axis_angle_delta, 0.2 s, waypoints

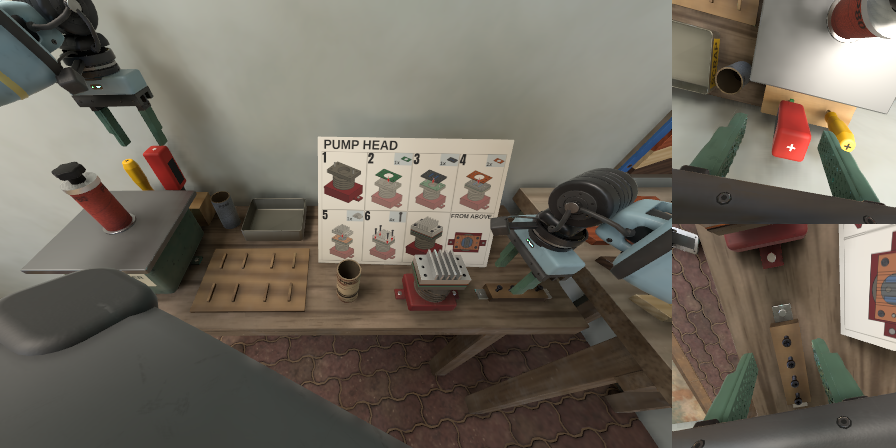R 571 -187 868, 0 1 -100, 89 45 0, 52. L 458 596 1051, 1 -1 -100, -43 90 -1, 68. Base. Head 24 47. Camera 191 33 1297, 62 28 -73, 41 -91 0

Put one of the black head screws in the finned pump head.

right position: 0.1 0.3 -1.6; rotation: 0.07 -0.15 -0.99 3.0; gripper: 4.9
left position: 0.3 1.9 0.2; rotation: 0.95 -0.31 -0.02 0.5
base: 0.0 0.0 0.0
head: -0.8 -0.6
